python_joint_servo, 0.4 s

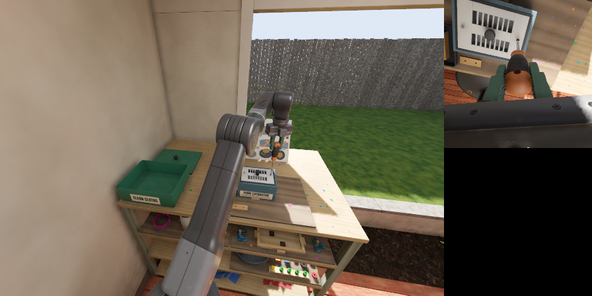R joints 51 57 25 -1 99 -35, 448 -583 1148, -1 0 -100, -27 -96 0, 31. Torso joints 512. Camera -88 -41 1577, 77 -37 -52, -43 -90 0
arm.servo_j([0.886, 0.994, 0.430, -0.010, 1.723, -0.611])
arm.gripper.move(0.031)
torso.move(0.512)

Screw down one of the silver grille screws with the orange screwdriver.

arm.servo_j([0.893, 1.003, 0.418, -0.001, 1.730, 0.337])
arm.gripper.move(0.021)
